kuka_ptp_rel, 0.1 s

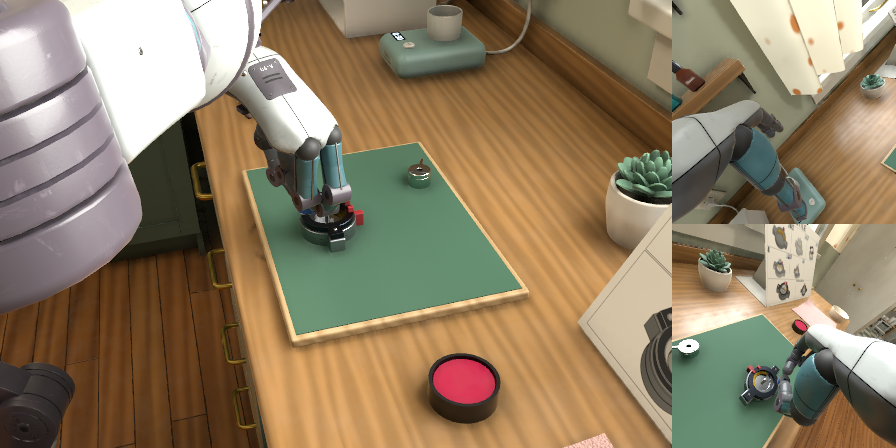R joints 140 24 -97 122 -103 111 -36, 619 2 60, 3 3 -100, 66 -75 0, 4, tips 24 40 133, 27 74 136, 9 56 79. L joints 121 61 -46 99 72 -98 29, 755 417 295, 0 0 -100, -100 0 0, 119, tips 22 14 152, 30 -130 154, 6 -130 154. Torso joints 286. Camera 724 -636 491, -9 81 -58, 100 9 -4

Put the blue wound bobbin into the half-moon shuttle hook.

R: PTP_REL {A1 0.27, A2 -0.21, A3 -0.28, A4 -0.11, A5 0.29, A6 -0.21, A7 0.38}
R: GRIP(0.0)
L: PTP_REL {A1 -0.02, A2 0.03, A3 0.02, A4 -0.11, A5 0.03, A6 0.05, A7 -0.10}
